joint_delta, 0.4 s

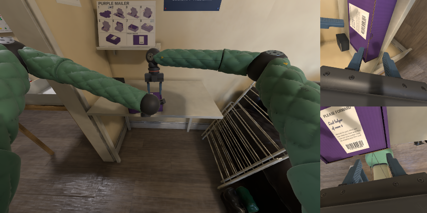R joints 100 20 -95 92 -67 94 66, 736 69 141, -26 -2 -97, 11 -99 0, 60. L joints 109 36 -115 137 48 -100 24, 641 131 100, 71 31 -63, -65 -6 -76, 45. Torso joints 523. Base. Camera 149 5 495, 78 4 -62, 5 -100 0

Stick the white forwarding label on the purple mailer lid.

R520564506500509539445500 L569630536490663564327500 B500500500
